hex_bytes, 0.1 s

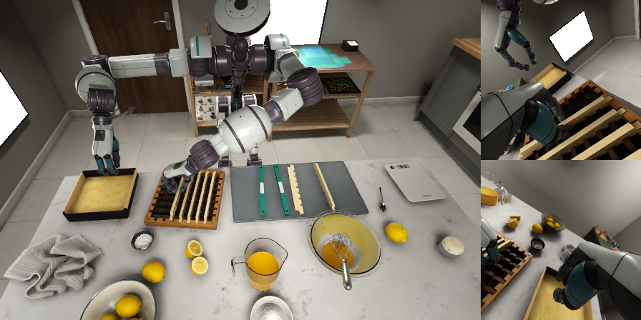R -477 735 719, -1 100 0, -3 0 -100, 15, tips 21 40 153, 30 75 154, 6 76 155. L -249 851 714, -6 100 -2, 99 6 -11, 5, tips 22 -46 153, 29 -72 154, 6 -72 154. Base. Camera 913, 0 70 72, 100 0 0

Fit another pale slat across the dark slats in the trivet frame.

800800800800800800E0D8008008008008008008008008007F980282E7FA8247FBFFF800800800800800800800800800800800800
